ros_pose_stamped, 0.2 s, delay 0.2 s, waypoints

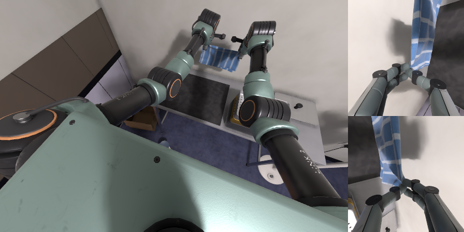R 832 -96 1147, 69 0 -72, 72 0 69, 0, tips 0 -8 144, 12 1 146, -12 2 146. L 832 100 1148, 70 0 -72, -72 0 -70, 0, tips 0 8 144, 12 0 145, -12 -2 145. Base. Camera 114 24 1560, 42 17 -89, 37 -93 0
right_pose: {position: {x: 0.8317, y: -0.0961, z: 1.1473}, orientation: {x: 0.654, y: 0.657, z: 0.265, w: 0.265}}
right_gripper: {position: 0.0000}
right_thumb: {thumb_x: 0.0000, thumb_y: -0.0079, thumb_z: 0.1436}
right_index: {index_x: 0.0115, index_y: 0.0008, index_z: 0.1459}
right_middle: {middle_x: -0.0115, middle_y: 0.0019, middle_z: 0.1456}
left_pose: {position: {x: 0.8317, y: 0.0999, z: 1.1480}, orientation: {x: -0.657, y: 0.654, z: -0.265, w: 0.267}}
left_gripper: {position: 0.0000}
left_thumb: {thumb_x: 0.0000, thumb_y: 0.0081, thumb_z: 0.1436}
left_index: {index_x: 0.0115, index_y: -0.0003, index_z: 0.1449}
left_middle: {middle_x: -0.0115, middle_y: -0.0021, middle_z: 0.1448}
base: {forward: 0.0000, left: 0.0000, turn_left: 0.000}

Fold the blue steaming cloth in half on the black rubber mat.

right_pose: {position: {x: 0.8322, y: -0.0967, z: 1.1238}, orientation: {x: 0.654, y: 0.658, z: 0.263, w: 0.264}}
right_thumb: {thumb_x: 0.0000, thumb_y: 0.0159, thumb_z: 0.1296}
right_index: {index_x: 0.0115, index_y: -0.0196, index_z: 0.1345}
right_middle: {middle_x: -0.0115, middle_y: -0.0169, middle_z: 0.1347}
left_pose: {position: {x: 0.8321, y: 0.0990, z: 1.1245}, orientation: {x: -0.657, y: 0.654, z: -0.265, w: 0.267}}
left_thumb: {thumb_x: 0.0000, thumb_y: -0.0147, thumb_z: 0.1302}
left_index: {index_x: 0.0115, index_y: 0.0180, index_z: 0.1339}
left_middle: {middle_x: -0.0115, middle_y: 0.0156, middle_z: 0.1347}
base: {forward: 0.0001, left: 0.0002, turn_left: 0.001}
